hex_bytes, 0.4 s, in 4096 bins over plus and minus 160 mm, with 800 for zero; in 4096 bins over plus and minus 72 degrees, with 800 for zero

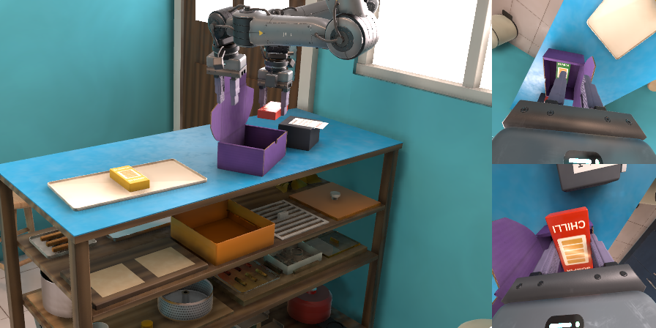R 106 478 1780, 0 100 0, 93 0 -36, 57. L -30 400 1581, 6 99 16, -93 0 37, 30. Base. Camera 622, 2 35 94, 100 -5 0

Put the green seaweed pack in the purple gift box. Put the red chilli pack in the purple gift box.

44873F8F28008008006A38489987D6800800800AE7800800800
